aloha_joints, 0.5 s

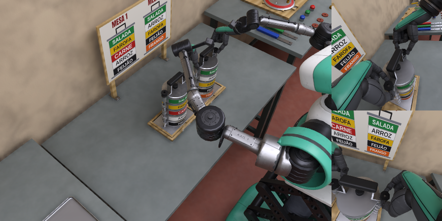R joints 90 54 -70 99 66 -68 63, 616 -187 238, 7 34 -94, 98 -20 0, 9, tips 12 30 123, 15 63 125, 7 45 62, -10 43 56, -22 42 51. L joints 97 15 -75 56 103 -66 -3, 621 -47 239, -25 -24 -94, -68 74 0, 14, tips 16 -26 124, 15 -65 126, 7 -45 63, -10 -43 56, -22 -41 51. Torso joints 220. Base. Camera 36 869 1201, 41 -50 -76, -77 -64 0
[1.699, 0.266, -1.308, 0.982, 1.803, -1.153, -0.059, 0.15, 0.016, -0.026, 0.124, 0.015, -0.065, 0.126, 0.007, -0.045, 0.063, -0.010, -0.043, 0.056, -0.022, -0.041, 0.051, 1.579, 0.948, -1.217, 1.724, 1.158, -1.191, 1.104, 0.10, 0.012, 0.030, 0.123, 0.015, 0.063, 0.125, 0.007, 0.045, 0.062, -0.010, 0.043, 0.056, -0.022, 0.042, 0.051, 0.220, 0.000, 0.000, 0.000]

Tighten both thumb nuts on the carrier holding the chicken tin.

[1.843, 0.412, -1.559, 1.425, 1.320, -1.010, 1.092, 0.22, 0.015, -0.021, 0.124, 0.015, -0.071, 0.126, 0.006, -0.043, 0.071, -0.010, -0.040, 0.064, -0.022, -0.039, 0.056, 1.573, 0.951, -1.212, 1.719, 1.171, -1.171, 1.076, 0.00, 0.029, 0.070, 0.103, 0.023, 0.028, 0.107, 0.007, 0.045, 0.062, -0.010, 0.043, 0.056, -0.022, 0.042, 0.051, 0.220, 0.000, 0.000, 0.000]
